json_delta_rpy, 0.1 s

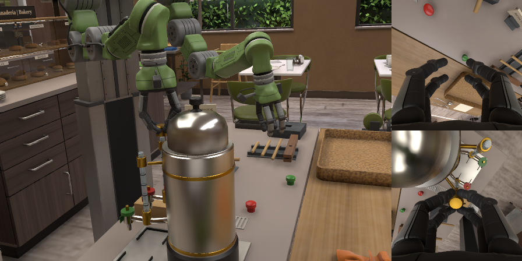R 550 -296 1060, 2 1 -100, -58 -81 -2, 2, tips 19 -9 145, 18 8 145, -18 6 144, -18 -9 145. L 590 115 959, 10 14 -98, -82 57 0, 34, tips 19 25 147, 18 -25 146, -18 -25 147, -18 25 147. Base. Camera 1271 -882 1331, -68 67 -29, 71 70 -5

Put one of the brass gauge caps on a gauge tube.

{"right": {"position": {"x": 0.3, "y": 0.2, "z": -4.3}, "grip": 0.00}}
